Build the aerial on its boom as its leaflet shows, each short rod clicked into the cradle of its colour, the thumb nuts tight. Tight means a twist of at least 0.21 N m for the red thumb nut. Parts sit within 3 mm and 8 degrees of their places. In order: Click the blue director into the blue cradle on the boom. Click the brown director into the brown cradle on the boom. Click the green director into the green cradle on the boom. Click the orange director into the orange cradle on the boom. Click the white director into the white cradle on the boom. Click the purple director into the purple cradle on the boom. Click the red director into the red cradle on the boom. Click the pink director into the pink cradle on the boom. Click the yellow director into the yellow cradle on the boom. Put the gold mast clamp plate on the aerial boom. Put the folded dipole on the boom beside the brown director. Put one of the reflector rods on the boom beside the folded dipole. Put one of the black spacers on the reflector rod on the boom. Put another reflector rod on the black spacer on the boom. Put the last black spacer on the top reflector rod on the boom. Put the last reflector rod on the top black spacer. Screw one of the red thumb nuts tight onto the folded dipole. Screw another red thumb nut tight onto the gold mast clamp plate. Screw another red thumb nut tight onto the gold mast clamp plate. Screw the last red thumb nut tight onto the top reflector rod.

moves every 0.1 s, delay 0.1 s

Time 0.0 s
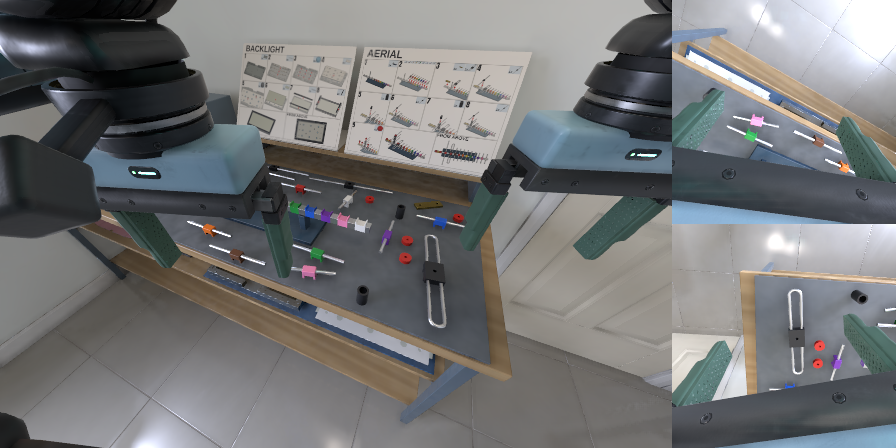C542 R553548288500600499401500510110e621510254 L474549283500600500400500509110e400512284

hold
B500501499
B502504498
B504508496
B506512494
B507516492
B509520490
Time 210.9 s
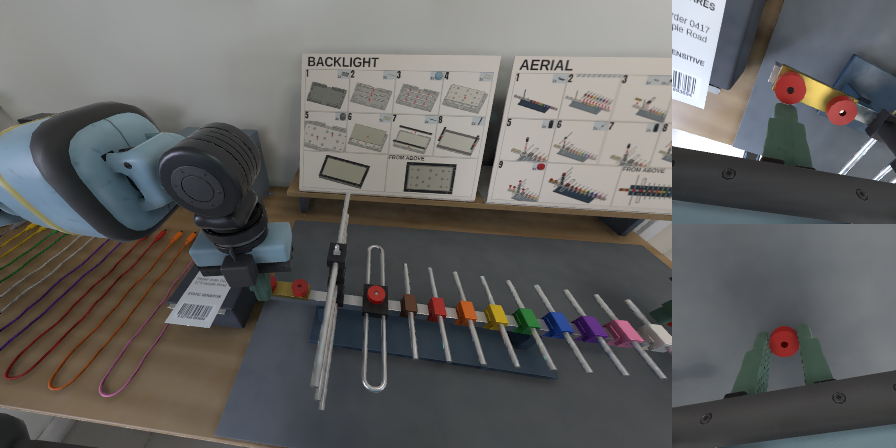C542 R649600293500600500600500491027e647543215 L473581296500600498600500508006e397533290

L500486499
L500487500
L500492500
L500497500
hold
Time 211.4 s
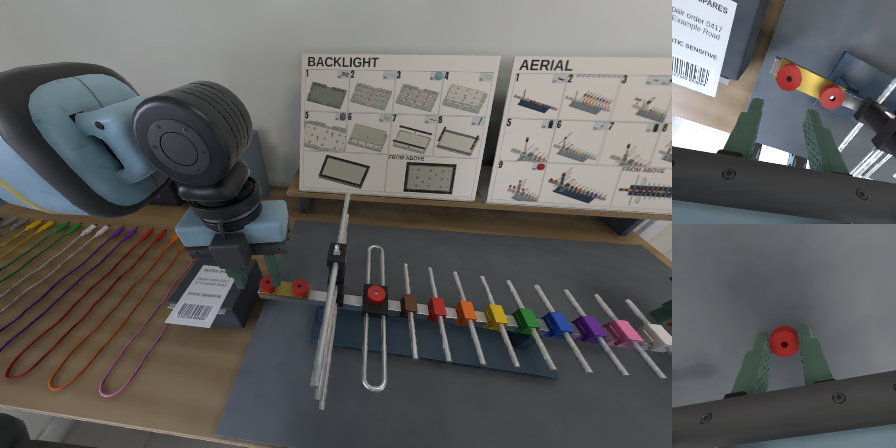C542 R649600293500600500600500491027e647543215 L473575295500600498600500507040e397530289

hold
L500493501
L500487503
L499493509501501500500e502494499
L499504516502502500500
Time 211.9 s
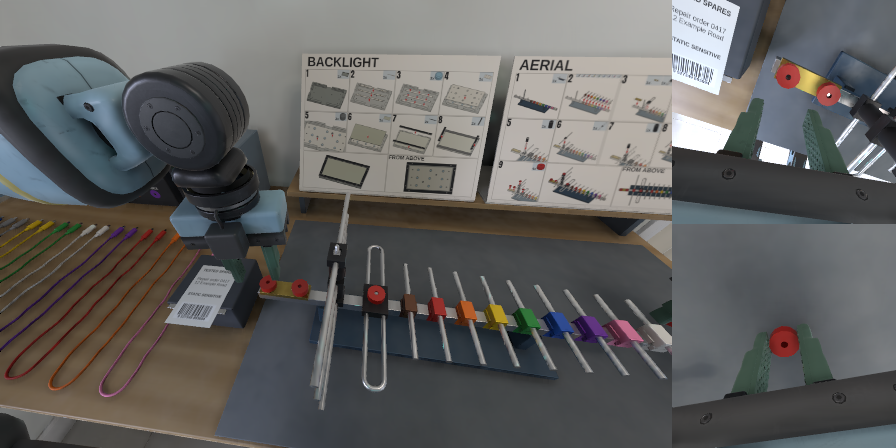C542 R649600293500600500600500491027e647543215 L473572297500600498600500507040e398529289

L499513515502503500500
L500517510
L500511504
hold
hold
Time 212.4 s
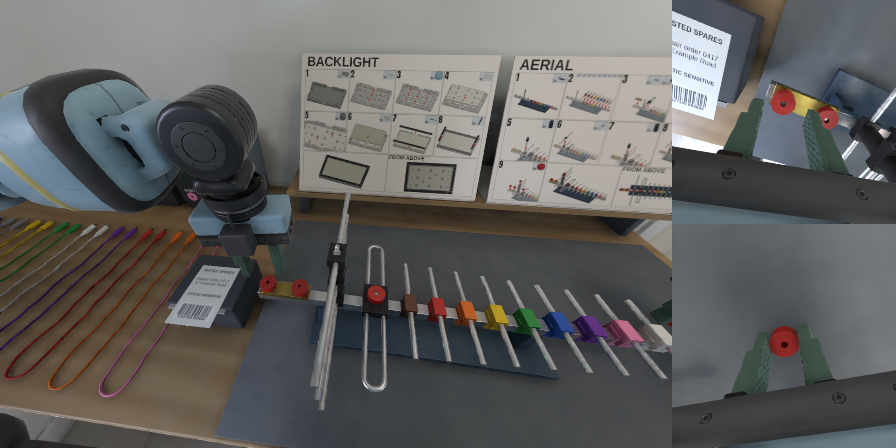C542 R649600293500600500600500491027e647543215 L473577302500600500600500504040e398532290

L500500500
L500502500
L500509500
L500516499500500500493
L500519498
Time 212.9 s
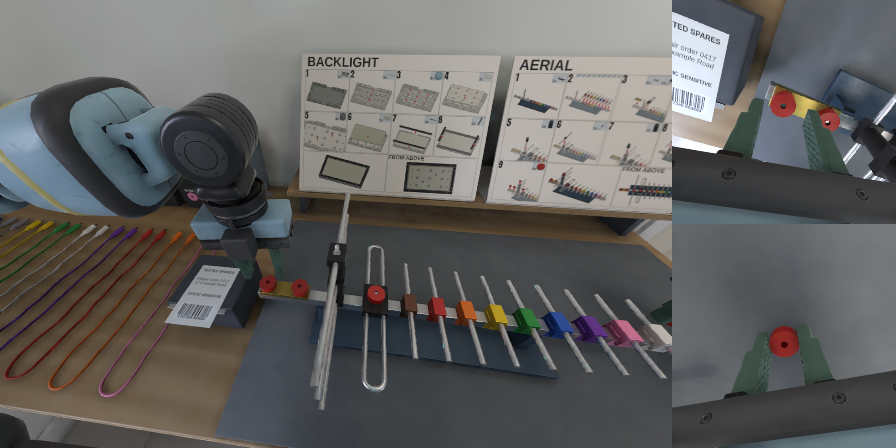C542 R649600293500600500600500491027e647543215 L473581302500600500600500504033e397534290

L500519497500499500500
L500512498500493500500
L500504500500487500500e500497500
L500500500500485500500
L500500500500485500467
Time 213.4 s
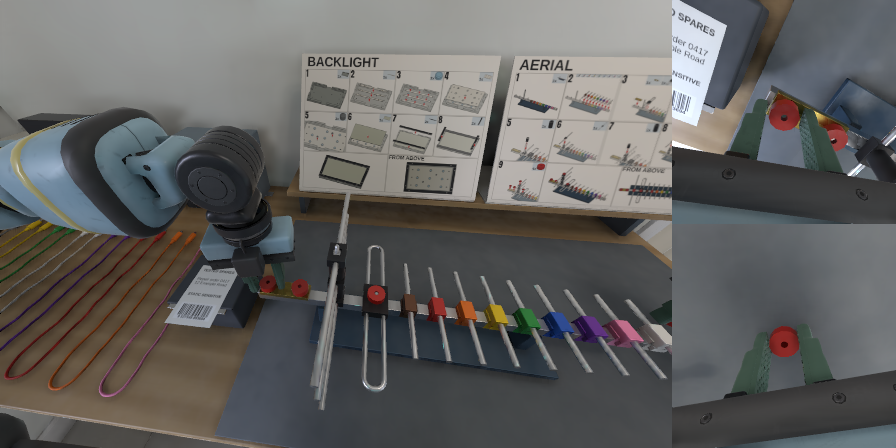C542 R649600293500600500600500491027e647543215 L473586301500600500599500517033e397536290

L500500500500490500500
hold
hold
L500500500500501500500
L500500500500507500500
L500500500500513500500
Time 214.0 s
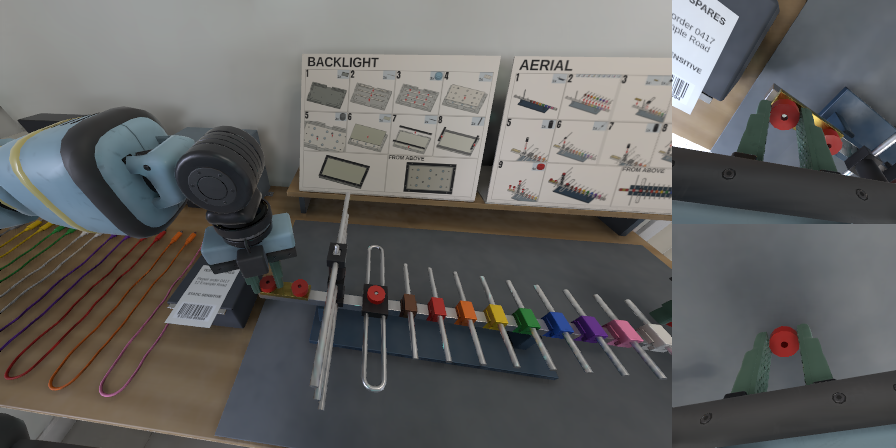C542 R649600293500600500600500491027e647543215 L473586301500600500596500527026e397535290

L500500500500515500500
L500500500500516500500
L500500500500517500500
L500500500500517500500
L500500500500517500500e499497500
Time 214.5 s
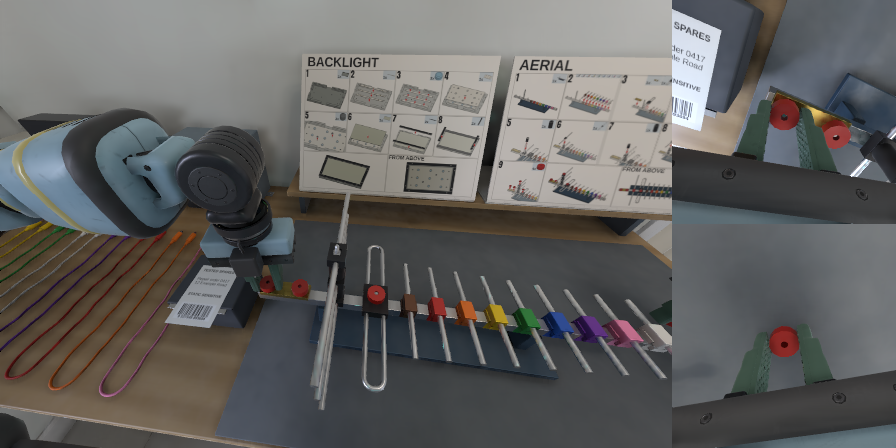C542 R649600293500600500600500491027e647543215 L473586301500600500600500504026e397536290

L500500500500516500500
L500500500501516500500
L500500500501516500500
L500500500500516500500
L500500500500515500500
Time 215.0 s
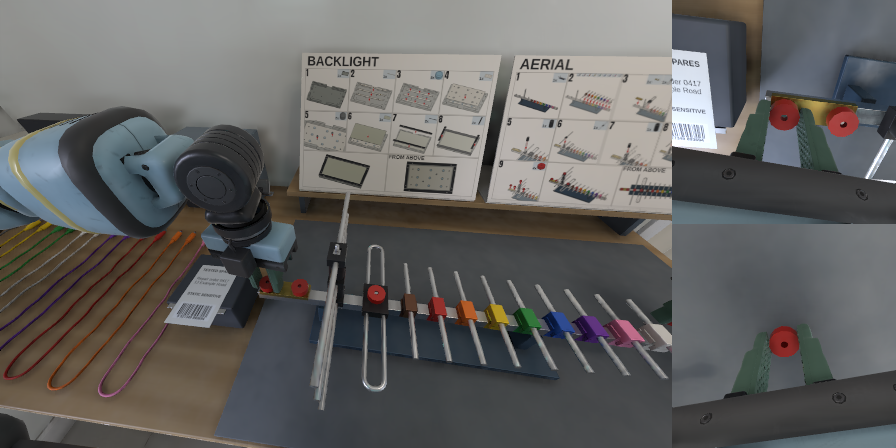C542 R649600293500600500600500491027e647543215 L473586301500600501597500475027e397536290

L500500500500510500500
hold
hold
L500500500500500500510
L500500500500500500507
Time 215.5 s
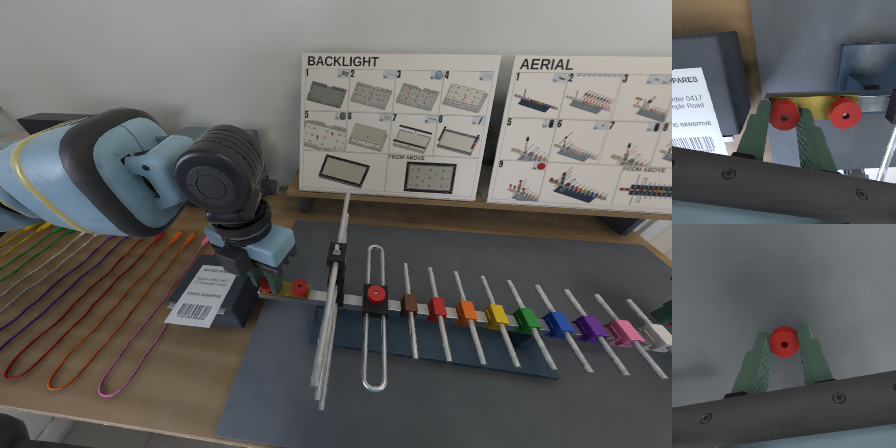C542 R649600293500600500600500491027e647543215 L473586301500600500592500461026e397537290

hold
hold
L500500500500498500500
L500500499500485500500
L500500499499470499500
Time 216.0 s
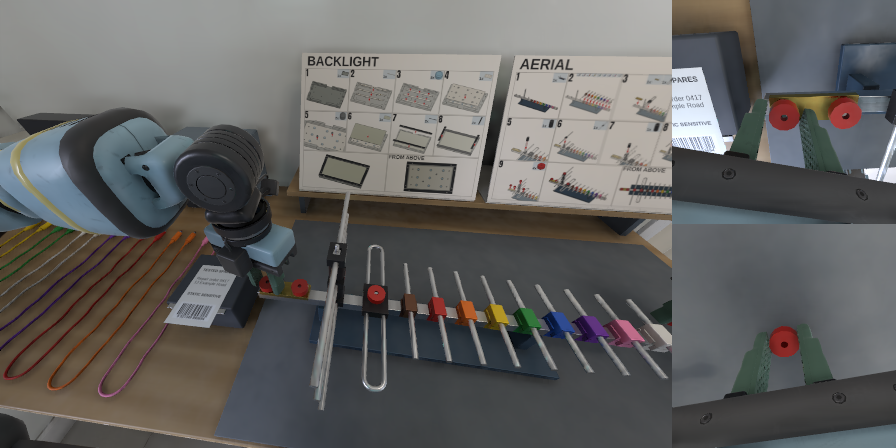C542 R649600293500600500600500491027e647543215 L473586301500600500593500463033e397537290

L500500500499464499500e499495499
L500500500500465500500
L500499500500472500500
L500500500500481500467
L500500500500490500500
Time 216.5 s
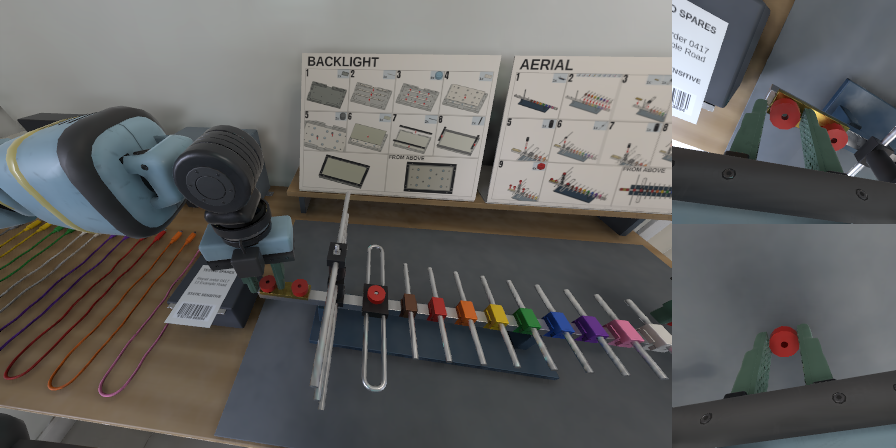C542 R649600293500600500600500491027e647543215 L473586301500600500597500523033e397535290

L500500500
L500500500500500500500
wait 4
L500500500500500500510
L500500500500500500507
hold
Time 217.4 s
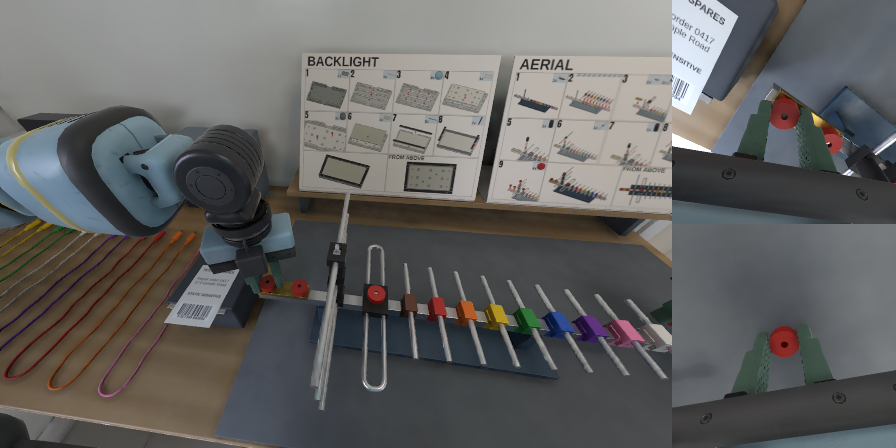C542 R649600293500600500600500491027e647543215 L473586301500600500596500528029e397535290

hold
L500500500500501500500
L500500500500506500500
L500500500500510500500
L500500500500503500500
L500500500500492500467
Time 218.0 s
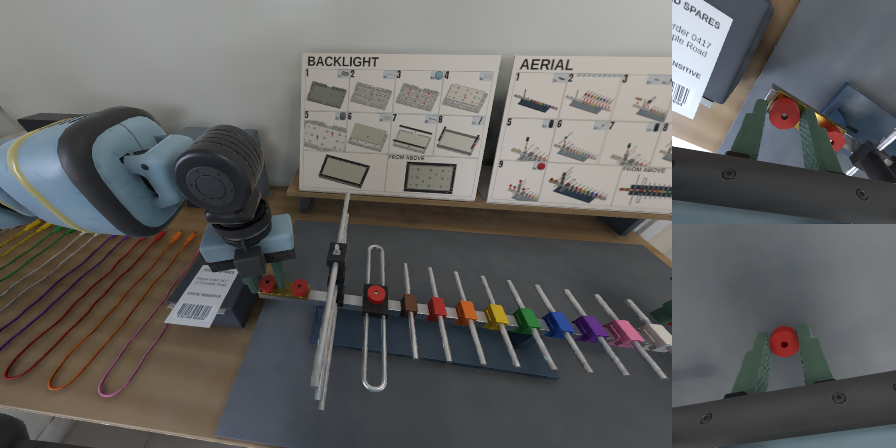C542 R649600293500600500600500491027e647543215 L473586301500600500598500519032e397536290

L500500500500491500500
hold
hold
hold
L500500500500505500500
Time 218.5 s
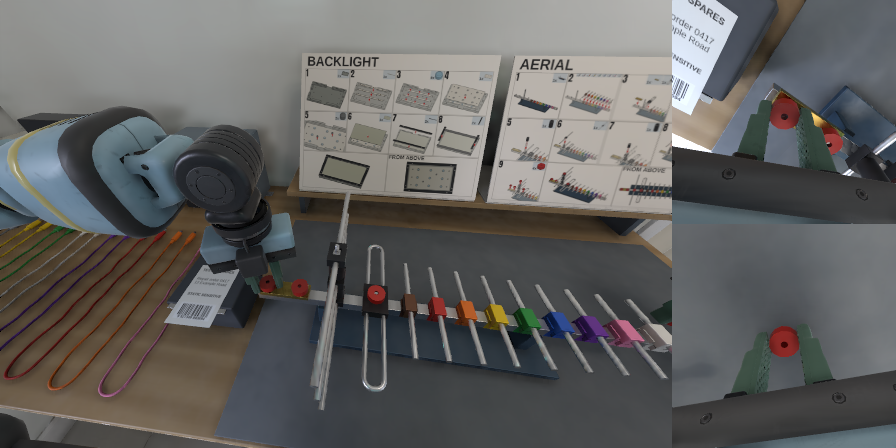C542 R649600293500600500600500491027e647543215 L473586301500600500596500527025e397536290

L500500500500511500500
L500500499500514500500
L500500500500516500500
L500500500500495500500
L500500500500489500500
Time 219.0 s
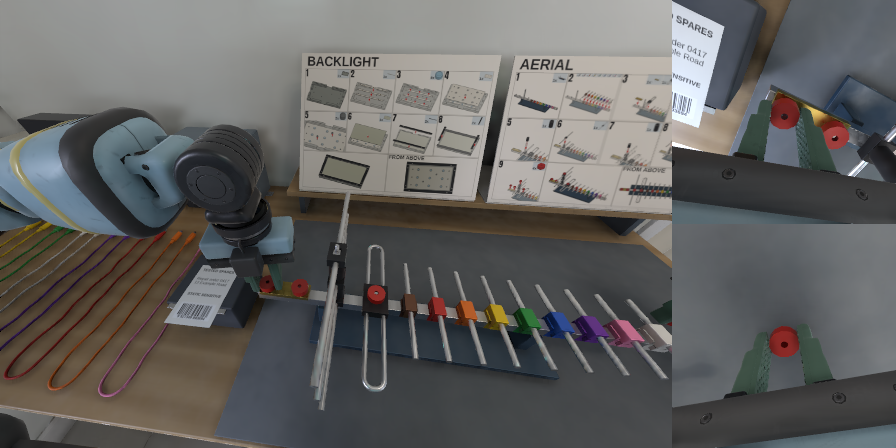C542 R649600293500600500600500491027e647543215 L473586301500600500599500516025e397536290

hold
hold
hold
R498490500 L500500500500499500513
R494479500500499500500 L500498500
R479469500500495500500 L499490500
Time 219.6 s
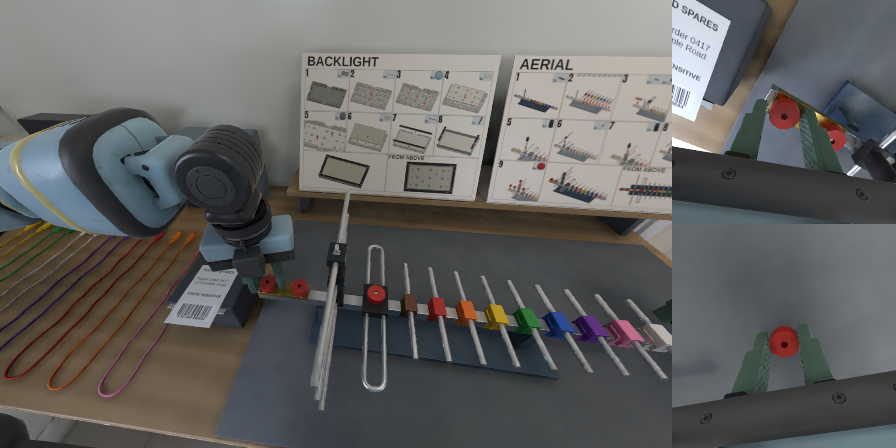C542 R648597293500600500600500491027e647543215 L473586301500600500598500519038e397536290

R463462501500491500500 L497480500
R454457501500489500500e500495505 L485466499e489482490
R452457500499489500500e497485513 L472456497e479479481
R450458500499489500500e495478516 L461457495
R449458501500488500500 L455466495
